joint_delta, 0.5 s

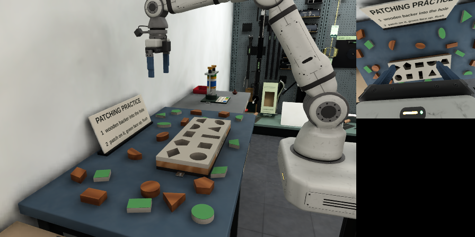R joints 3 25 76 0 79 5, 632 -28 293, 1 0 -100, -13 -99 0, 110. Torso joints 572. Base. Camera 293 863 420, 27 -91 -32, -96 -28 -1

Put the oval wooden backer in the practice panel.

R506506533500461513496 B500500500
